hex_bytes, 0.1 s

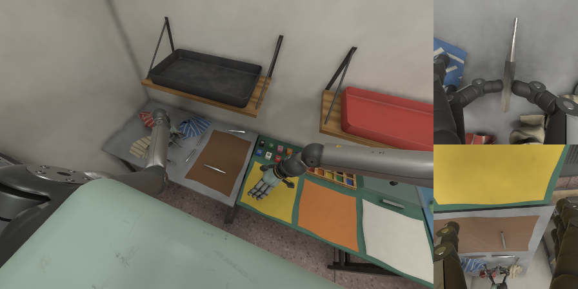R 196 698 286, -32 94 13, -39 0 -92, 126, tips 0 -75 145, 23 74 147, 0 74 147, -23 74 147. L -269 780 572, 4 100 6, -55 7 -84, 8, tips 0 16 129, 23 -78 145, 0 -10 131, -23 -78 145. Base. Head 23 54. Camera 805, 0 82 58, 100 0 0

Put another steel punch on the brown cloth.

8008008008008008000008008008008008008008008008008008008008237FC7D0800800800FFF800800800800800800800800800800800800800800800800800
